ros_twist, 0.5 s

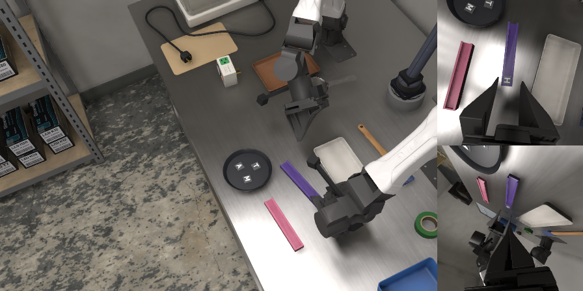R 354 40 104, 11 77 -62, -73 -37 -58, 0. L 367 180 47, 8 -49 -87, -99 -12 -3, 44. Camera 681 653 1154, -11 -54 -83, -91 38 -13

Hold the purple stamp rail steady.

right_twist: {linear: {x: -0.003, y: 0.032, z: -0.012}, angular: {x: -0.04, y: -0.08, z: 0.14}}
right_gripper: {position: 0.000}
left_twist: {linear: {x: 0.000, y: 0.001, z: -0.005}, angular: {x: 0.01, y: 0.00, z: 0.01}}
left_gripper: {position: 0.044}
